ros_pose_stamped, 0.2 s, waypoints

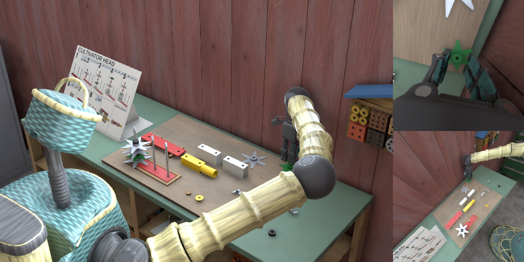R 864 -260 72, 0 0 -100, 100 -9 0, 42. Camera -588 -949 1194, 67 52 -54, 60 -80 -3
pose: {position: {x: 0.8638, y: -0.2605, z: 0.0718}, orientation: {x: -0.737, y: -0.676, z: 0.000, w: 0.002}}
gripper: {position: 0.0422}

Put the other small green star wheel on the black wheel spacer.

pose: {position: {x: 0.8622, y: -0.2589, z: 0.0569}, orientation: {x: -0.740, y: -0.673, z: 0.000, w: 0.003}}
